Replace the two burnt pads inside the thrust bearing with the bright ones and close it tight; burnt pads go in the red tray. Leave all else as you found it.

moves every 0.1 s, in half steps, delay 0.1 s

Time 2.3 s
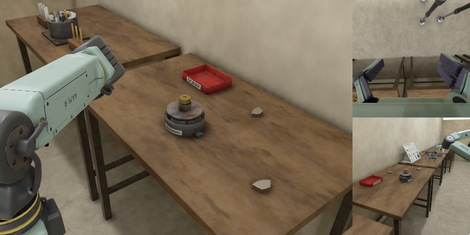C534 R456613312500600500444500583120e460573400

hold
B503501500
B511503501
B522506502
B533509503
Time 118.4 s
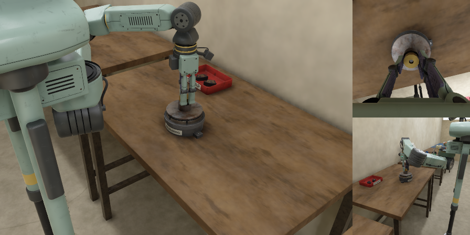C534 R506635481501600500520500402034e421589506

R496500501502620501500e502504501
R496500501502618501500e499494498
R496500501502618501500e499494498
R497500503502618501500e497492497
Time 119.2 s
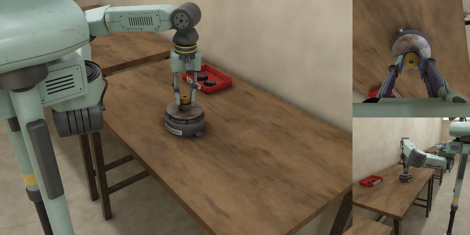C534 R506635481500600500400500495034e421590507

R499500502502620499500e497492497
R499500502502620499500e500502500
R499500502500616500500e499496498
R501500502501616502500e503506503
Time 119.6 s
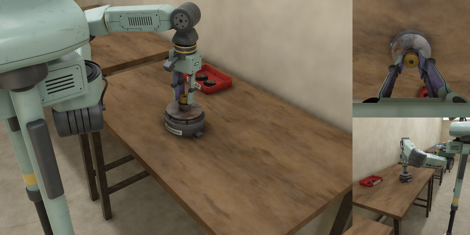C534 R506635481500600500432500573034e421590507

R501500502502614499500
R501500502502604499500
R500500500502584499500
R500500500502550499500
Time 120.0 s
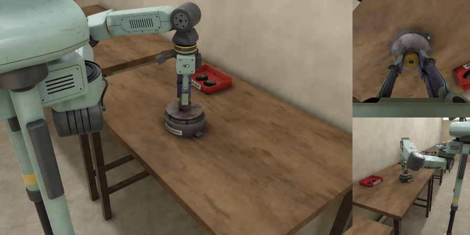C534 R506635481500600500503500600034e422595508

hold
hold
hold
R500500500500500500510
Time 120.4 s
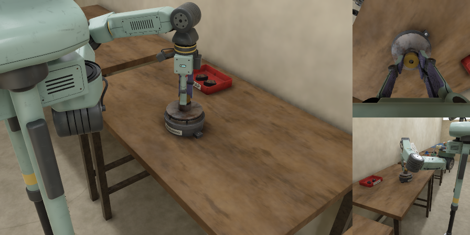C534 R506635481500600500517500599034e423598509

R500500500500500500509
hold
hold
R500500500502482499500
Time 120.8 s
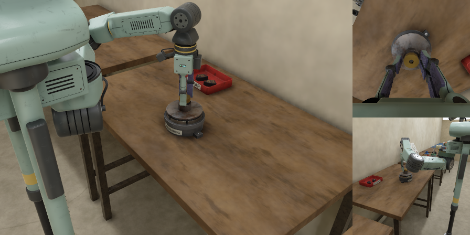C534 R506635481500600500517500599043e423598509

R500500500500452500500e491472492
R500500500500422500500
R500498500500398500500
R500498500500386500500
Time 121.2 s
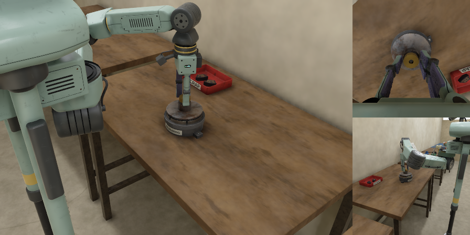C534 R506635481500600500476500597043e422593507

R500500500500384500500
R500500500499382498500e485444477
R500500500499382498500e489464484
R498500501499382498500e493484492
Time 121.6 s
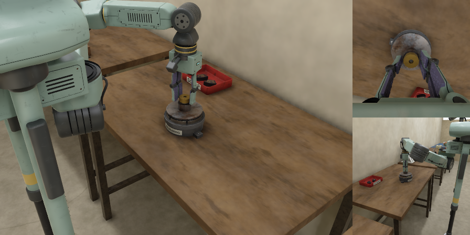C534 R506635481500600501411500545043e419582504

R500500500500382500500e500500500
R500500500500384500500e500498500
R500500500500382500500e502502501
R500500500499382498500e498502501
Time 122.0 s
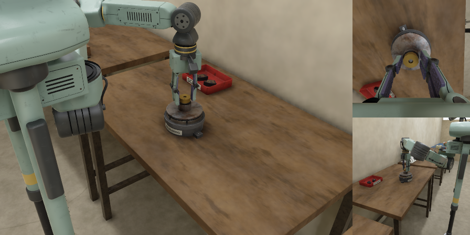C534 R506635481500600501408500461043e419580503

R500500500499384498500e497496497
R500500500500382500500e500500500
R500500500500382500500e499496498
R501500502500382500500e501502502
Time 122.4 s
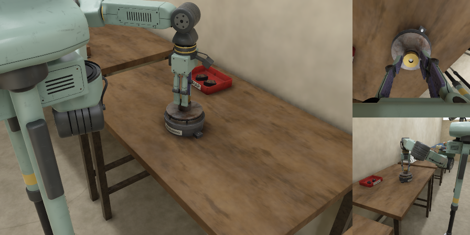C534 R506635481500600500469500405043e419580503

R500500500500382500500e500498500
R500500500499382498500e500502500
R500500500499384498500e499512504
R500500500500382500500e501502502
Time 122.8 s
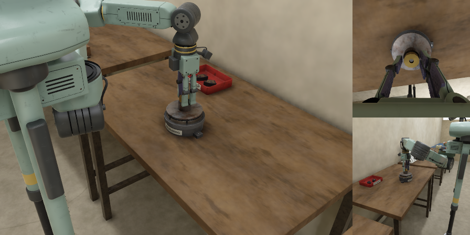C534 R506635481500600501552500415043e419580502

R500500500500382500500e502498499
R500498500500384500500e500500500
R500500500499384498500e499498498
R500500500500384500500e500500500
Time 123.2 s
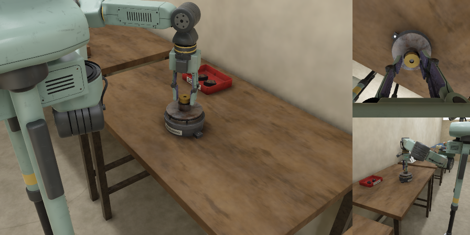C534 R506635481500600500599500484043e419580503

R500500500500382500500e499490496
R500500500500390500500
R500500500500406500500e496488495
R500500500499434498460e499508502
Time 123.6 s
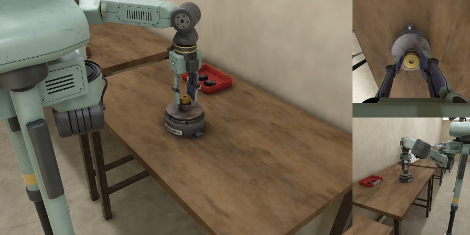C534 R506635481500600501579500561043e418577501

R500500500499468498460
R500500500500492500460
R500500500500500500461
hold
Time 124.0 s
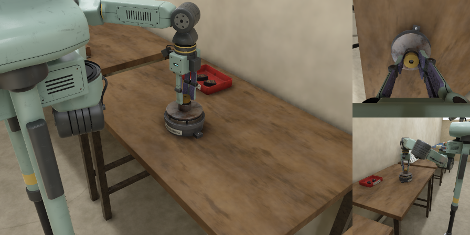C534 R506635481500600501564499577034e418578502

hold
hold
hold
R500500500498518501500
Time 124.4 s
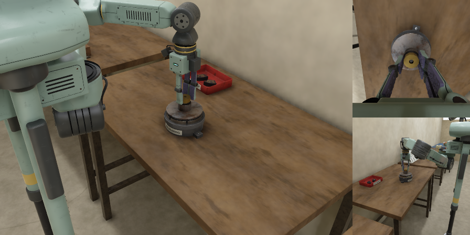C534 R506635481500600501564499577034e418578502

R500500500500548500500
R500500500500580500500
R500500500501600502500e513552523
R500500500501614502500
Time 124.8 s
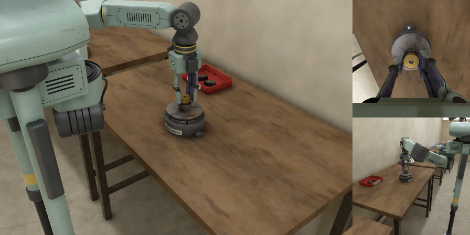C534 R506635481500600500590499544034e419582503

R499500498501618502500e508530512
R498500499501618502500e504514505
R498500499501618502500e499496498
R498500499501616502500e502504501
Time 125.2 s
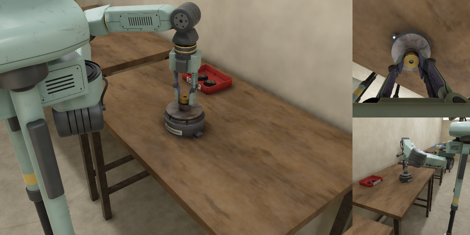C534 R506635481501600501592500461034e421590506

R498500499501618502500e499494498
R498500501501620502500e500498500
R498500501501618502500e499492498
R498500501501618502500e502502501
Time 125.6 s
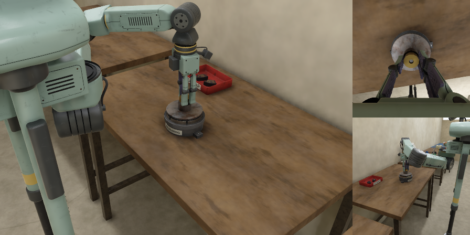C534 R506635481501600500531500405034e421590506

R496500501502620501500e502498499
R496500501502620501500e499494498
R496500501502618501500e499494498
R496500501502618501500e498496499
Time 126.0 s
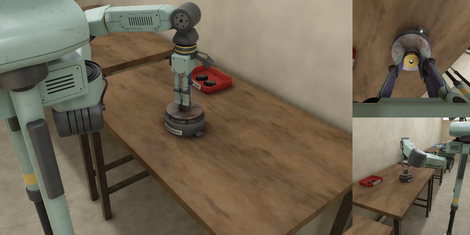C534 R506635481501600499447500415034e421590506

R499500502502616501500e504500501
R499500502502616501500e498492499
R499500502502618499500e498502501
R499500502502618499500e498498499
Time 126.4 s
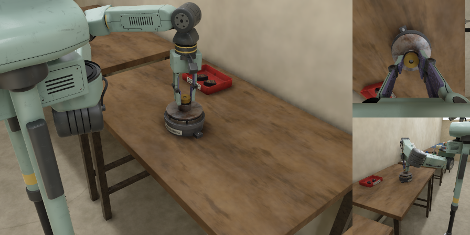C534 R506635481500600499401500484034e421590507

R499500502502620499500e498502501
R499500502502616499500e495492497
R499500502502614499500e498504501
R499500502502618499500e498498499
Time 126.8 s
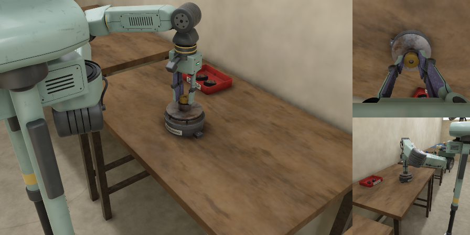C534 R506635481500600500424500565034e421590507

R501500502500620500500e503510503
R501500502500610500500
R501500502502594499500
R500500500500568500500
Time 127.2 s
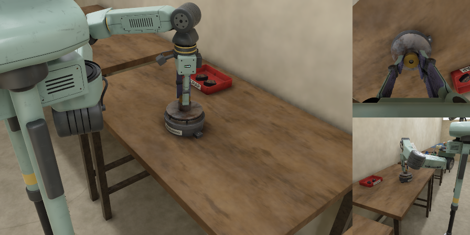C534 R506635481500600500495500600034e422593507

R500500500500532500500
hold
hold
R500500500500500500510
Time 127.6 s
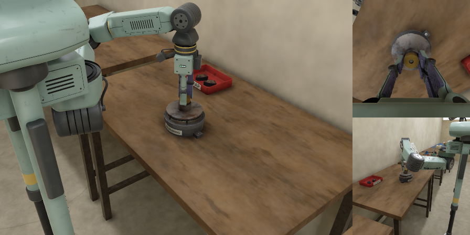C534 R506635481500600500517500599034e423597509

R500500500500500500509
hold
hold
R500500500500496500500
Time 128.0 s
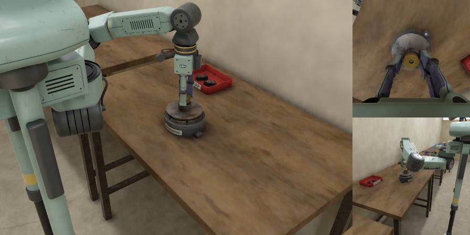C534 R506635481500600500517500599043e423597509

R500500500500470500500
R500500500500438500500
R500500500500412500500e486458488
R500500500500398500500
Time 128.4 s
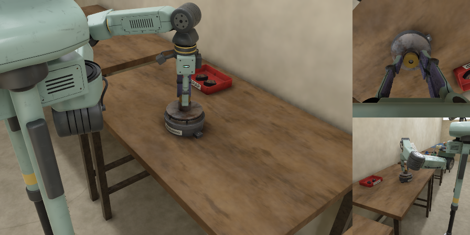C534 R506635481500600500487500599043e422594508

R500500500500390500500
R500500500499388498500
R500500500499388498500
R500500500500388500500e492470488
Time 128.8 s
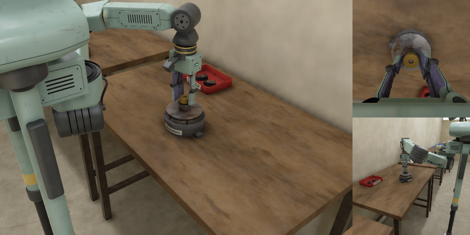C534 R506635481500600500420500559043e420584505

R501500502500388500500e497478490
R501500502500390500500e502498499
R500498500500386500500e498500501
R500500500499388498500e499506502
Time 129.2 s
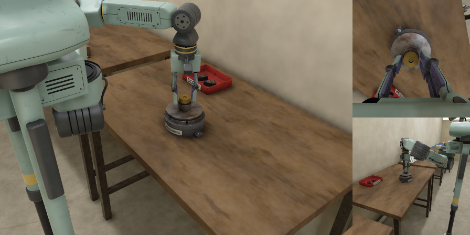C534 R506635481500600500402500481043e419579502

R500500500500404500500e498496499
R500500500500422500460e502512506
R500500500500454500460
R500500500500484500460
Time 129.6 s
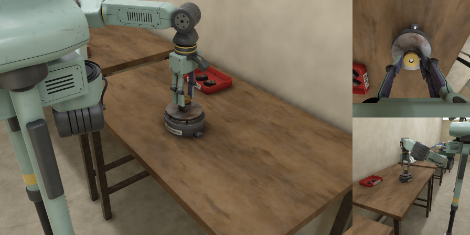C534 R506635481500600500433500426040e419580503

R500500500500496500463
hold
hold
R500500500500506500500
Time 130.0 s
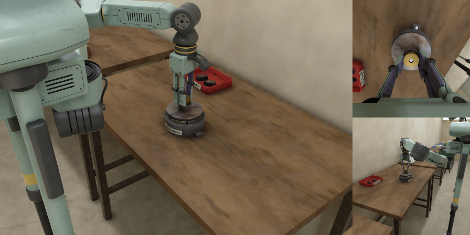C534 R506635481500600500436500423034e419581503

R500500500500528500500
R500500500500552500500
R500500500500574500500
R500500500500588500500
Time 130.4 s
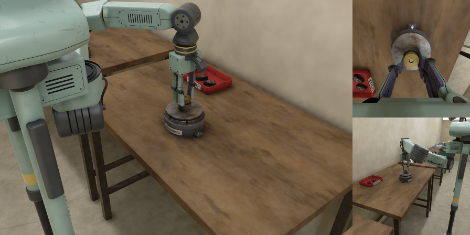C534 R506635481500600500418500443034e419584504

R500500500500594500500e510534512
R500500500500594500500e503510503
R499500498500594500500e501506502
R499500498500592500500e498496499
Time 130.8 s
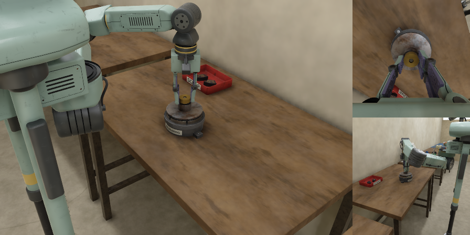C534 R506635481500600500400500508034e421590506

R499500498500582500500e498496499
R498500499500570500500
R498500499500558500500e495494497
R498500499500552500500e496486495
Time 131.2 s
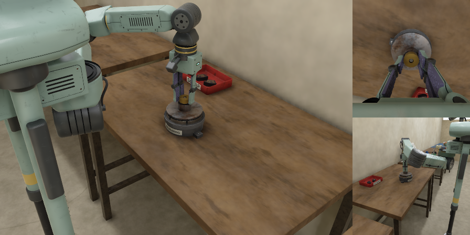C534 R506635481500600500420500561034e421590507

R498500499500548500500
R498500499501548502500
R498500499501546502500e501504502
R498500499500548500500e494484493
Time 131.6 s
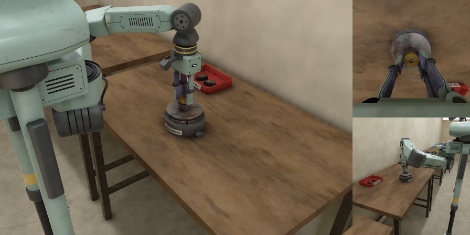C534 R506635481500600500447500585034e421590507

R498500501501548502500
R498500501501546502500
R498500501501530502500
hold
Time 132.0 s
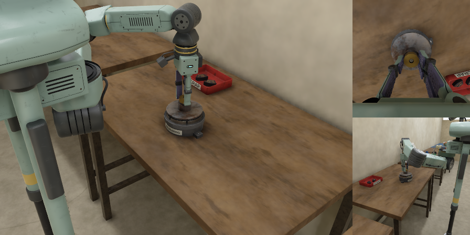C534 R506635481500600500475500597034e421590507

R498500501500504500500
hold
hold
R498500501500502500518
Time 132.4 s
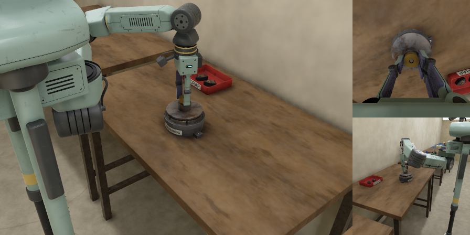C534 R506635481500600500478500598034e421591507

hold
hold
hold
hold
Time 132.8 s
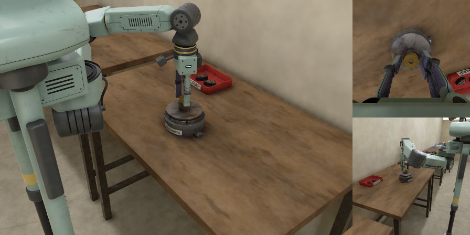C534 R506635481500600500479500598051e421591507

hold
R500498500
R500488500
R500476500500498500500
R499452498500496500500e502468491
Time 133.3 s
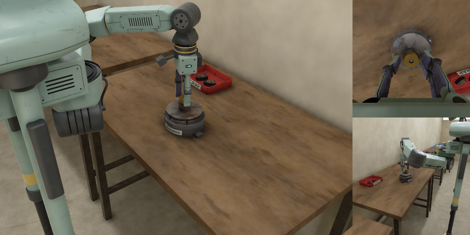C534 R506634481500600500479500598052e421590507

R496432495500490500538e500456487
R486418488500474500500e492446479
R477414480500456500500e483438472
R474426474500448500500e477436465
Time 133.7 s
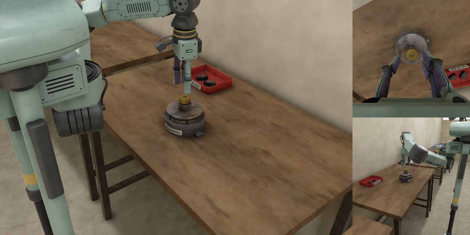C534 R505621480500600500469500595057e420582504

R474440474498448501500
R480460481498462501500
R488476489498476501500e496490493
R494488495e502502501
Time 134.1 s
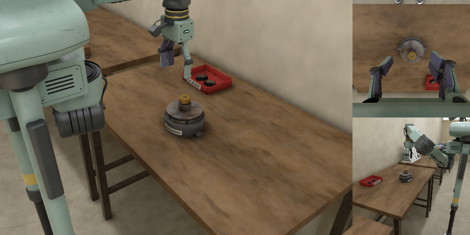C534 R500608475501600500439500579090e415571497

Re503504503
R500500500
hold
hold
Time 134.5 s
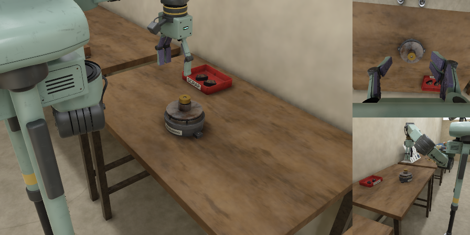C534 R499606474500600500435500576090e416571498

hold
hold
hold
hold
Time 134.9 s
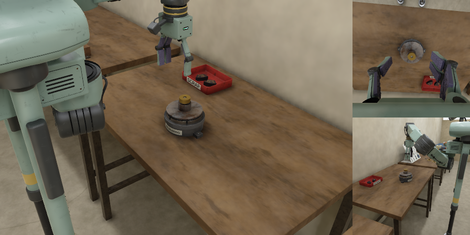C534 R499606474500600500435500576090e416571498

hold
hold
hold
hold
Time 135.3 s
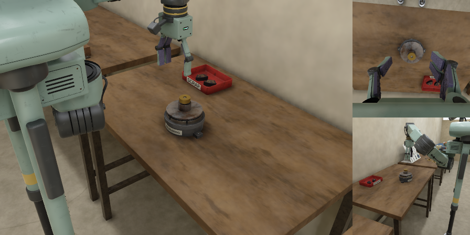C534 R499606474500600500435500576090e416571498

done
